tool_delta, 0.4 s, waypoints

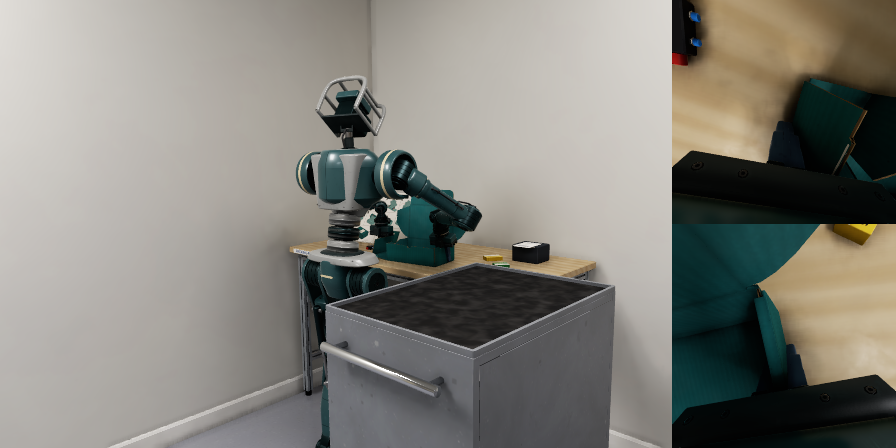R 476 511 2349, 23 94 26, 75 1 -66, 9. L 206 510 2572, 0 100 0, 75 0 -66, 0. Base. Camera 533, 0 14 99, 100 3 0

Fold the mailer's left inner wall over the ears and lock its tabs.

R496501512500503500491 L500508483483500501501 B500500500
